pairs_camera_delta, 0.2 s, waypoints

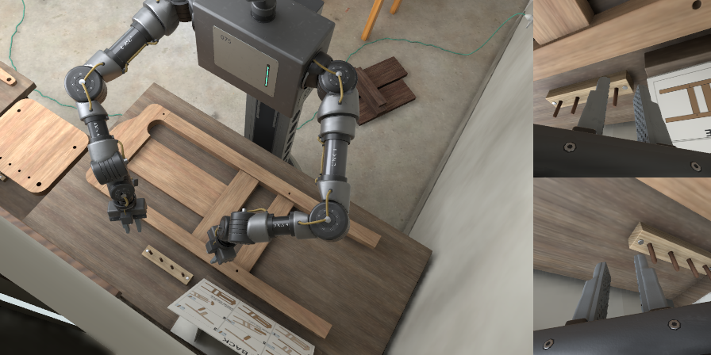R -434 167 1459, -3 69 72, 99 -9 12, 26. L -175 251 1440, -39 50 78, 38 85 -36, 26. Base. Camera 1551, 7 -41 -91

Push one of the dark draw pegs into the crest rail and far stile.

R: position x=+0 y=-1 z=+0 rotation rx=-0.1 ry=+0.0 rz=+0.0 | L: position x=-1 y=+0 z=+0 rotation rx=-0.1 ry=+0.1 rz=+0.0 | base forward=+1 left=+0 turn_left=+3.8
